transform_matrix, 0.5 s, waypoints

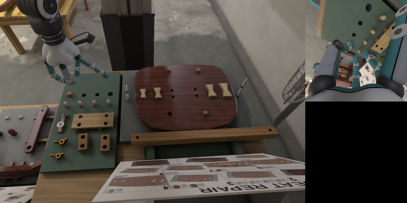R 475 -173 968, 0 1 -100, 91 -42 0, 27, tips 0 -22 147, 112 -36 129, 13 17 146, -13 17 147, -113 -36 129. Base. Camera 958 70 1435, -61 4 -79, 6 100 1
matrix: 0.419 0.908 0.000 0.475 0.908 -0.419 0.008 -0.173 0.007 -0.003 -1.000 0.968; gripper: 0.027; thumb: 0.000 -0.022 0.147; index: 0.112 -0.036 0.129; middle: 0.013 0.017 0.146; ring: -0.013 0.017 0.147; little: -0.113 -0.036 0.129
base: 0.000 0.000 0.000

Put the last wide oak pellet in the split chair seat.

matrix: 0.410 0.912 -0.001 0.462 0.912 -0.410 -0.005 -0.221 -0.005 0.001 -1.000 0.911; thumb: 0.000 -0.021 0.147; index: 0.113 -0.036 0.129; middle: 0.013 0.018 0.147
